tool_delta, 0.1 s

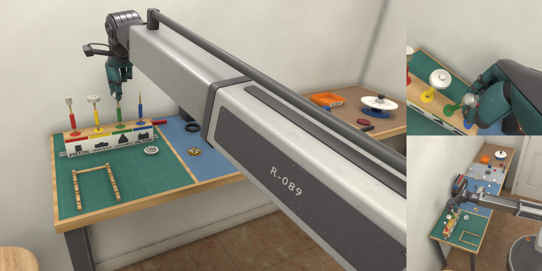R -243 305 791, -1 100 0, -45 0 90, 19, tips 16 26 122, 23 61 123, 5 61 122, -8 29 64, -17 31 56. Base. Camera 475, 2 48 88, 100 -4 0

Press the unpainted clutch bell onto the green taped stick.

R501500504500500500485t502523492i498489497m500490496r500500499l500500500 B500500500
